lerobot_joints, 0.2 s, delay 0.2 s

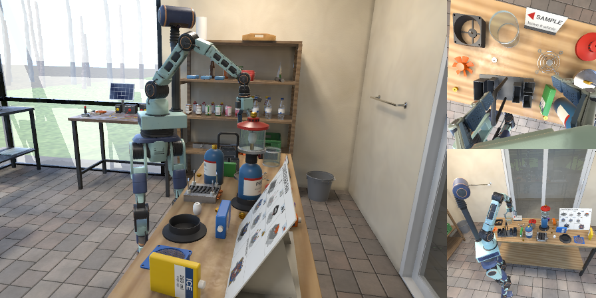R joints -33 37 23 93 -15 49 -28, 373 427 223, 0 7 -100, 100 -1 0, 138. Torso joints 444. Base. Camera 1916 -292 573, -90 35 -26, 35 94 3
{"j1.pos": -33.1, "j2.pos": 37.3, "j3.pos": 23.5, "j4.pos": 93.2, "j5.pos": -15.2, "j6.pos": 49.3, "j7.pos": -27.7, "grip.pos": 100, "t1.pos": 443.8, "forward.pos": 0.0, "left.pos": 0.0, "turn_left.pos": 0.0}

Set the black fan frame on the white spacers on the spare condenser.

{"j1.pos": -45.6, "j2.pos": 42.5, "j3.pos": 20.3, "j4.pos": 87.4, "j5.pos": -16.1, "j6.pos": 47.2, "j7.pos": -11.3, "grip.pos": 100, "t1.pos": 443.8, "forward.pos": 0.0, "left.pos": 0.0, "turn_left.pos": 0.0}
